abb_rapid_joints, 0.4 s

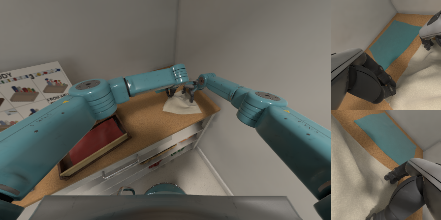R joints 76 12 -85 32 83 -38 -8, 684 -152 818, -3 -1 -100, 90 44 -4, 87, tips 15 -2 124, 21 99 126, 4 101 126. L joints 83 -3 -87 62 38 -84 87, 600 -29 920, 1 0 -100, -95 -31 -1, 0, tips 15 -38 124, 22 -46 124, 3 -44 124. Torso joints 311. Base. Head 0 52. Camera 142 0 1360, 62 0 -79, 0 -100 0
T_ROB_R: MoveAbsJ [76.0,12.2,-85.2,32.1,83.4,-38.1,-7.9], vmax, fine, tool0;
T_ROB_R: g_MoveTo 87.4;
T_ROB_R: Set_thumb [15.4,-2.5,124.3];
T_ROB_R: Set_index [21.2,98.7,126.4];
T_ROB_R: Set_middle [3.7,101.2,125.5];
T_ROB_L: MoveAbsJ [82.7,-3.5,-86.9,62.0,38.1,-83.8,87.0], vmax, fine, tool0;
T_ROB_L: g_MoveTo 0.0;
T_ROB_L: Set_thumb [14.9,-38.1,123.6];
T_ROB_L: Set_index [21.5,-46.3,124.3];
T_ROB_L: Set_middle [3.0,-44.2,124.3];
Set_torso [311.2];
Set_base [0.0,0.0,0.0];
Set_head [0.1,52.0];

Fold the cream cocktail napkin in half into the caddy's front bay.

T_ROB_R: MoveAbsJ [76.6,17.1,-86.9,41.2,80.0,-37.7,-1.1], vmax, fine, tool0;
T_ROB_R: g_MoveTo 58.0;
T_ROB_R: Set_thumb [15.4,12.8,124.4];
T_ROB_R: Set_index [21.2,84.7,125.3];
T_ROB_R: Set_middle [3.7,81.7,125.5];
T_ROB_L: Set_thumb [18.1,-58.6,115.3];
T_ROB_L: Set_index [19.1,-32.6,117.4];
T_ROB_L: Set_middle [4.5,-38.8,121.1];
Set_base [-0.2,0.1,0.0];
Set_head [0.0,52.0];
